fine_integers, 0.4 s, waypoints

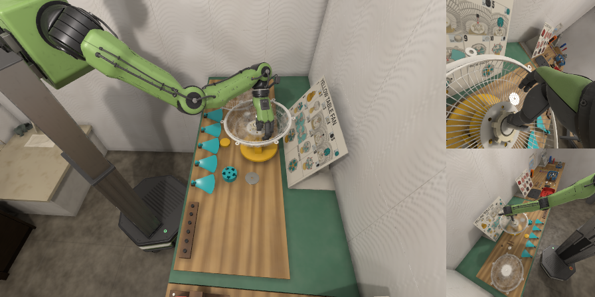R 408 -554 188, -13 11 -99, -59 -80 -1, 67, tips 20 9 125, 23 92 126, 6 91 125, -10 40 66. Base. Camera -152 -857 887, 44 42 -79, 62 -78 -7
40800,-55422,18843,-29137,9592,2373,6724,1959,897,12469,2325,9158,12565,609,9083,12536,-1017,4022,6637,0,0,0

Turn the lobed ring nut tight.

41158,-54307,18599,-30367,5210,2569,8381,560,-821,12168,2328,9137,12567,612,9023,12535,-1017,4096,6587,0,0,0
